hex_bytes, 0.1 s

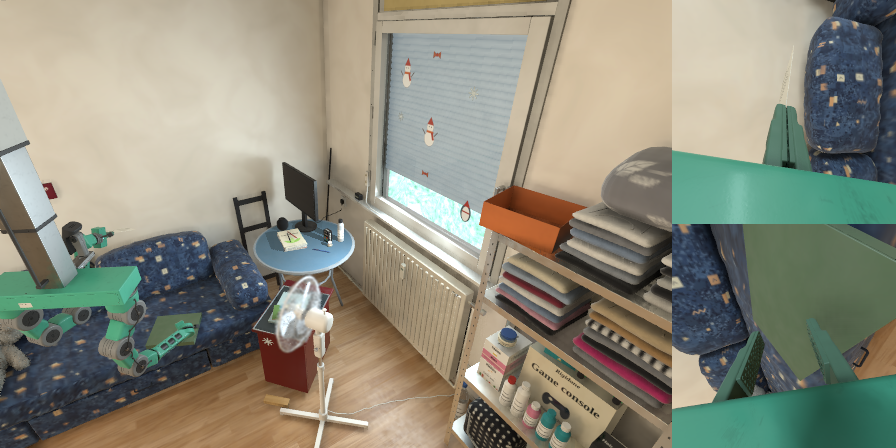R -1031 1695 1668, -53 58 62, 42 81 -40, 56. L -1333 1051 1807, 6 31 95, -2 95 -31, 0. Base. Camera 2196, -1 49 87, 100 2 0

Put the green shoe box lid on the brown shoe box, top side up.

83686C75487889A881763800800800800800800FFF800800800
